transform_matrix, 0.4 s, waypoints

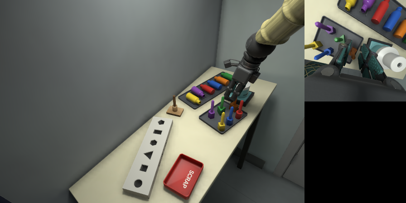R 723 -492 896, 25 -2 -97, -8 -100 0, 30. Camera 551 170 1397, 55 -55 -63, -77 -63 -13
matrix: 0.966 -0.075 0.248 0.723 -0.073 -0.997 -0.017 -0.492 0.248 -0.002 -0.969 0.896; gripper: 0.030

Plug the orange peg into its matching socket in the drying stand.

matrix: 0.966 -0.075 0.248 0.723 -0.074 -0.997 -0.016 -0.492 0.249 -0.003 -0.969 0.890
